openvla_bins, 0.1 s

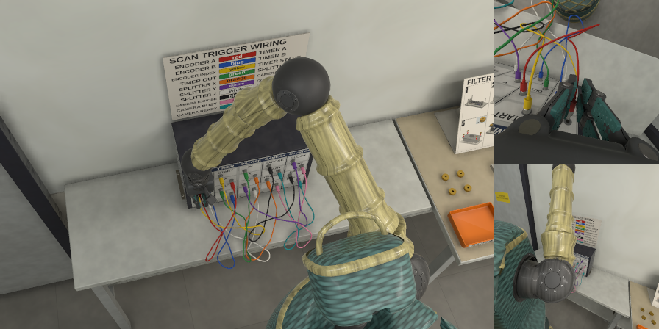R -142 104 1685, -3 47 88, -97 21 -14, 11. Base. Camera 1729, 3 -49 -87

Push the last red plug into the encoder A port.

128 128 129 128 128 128 1 128 128 128
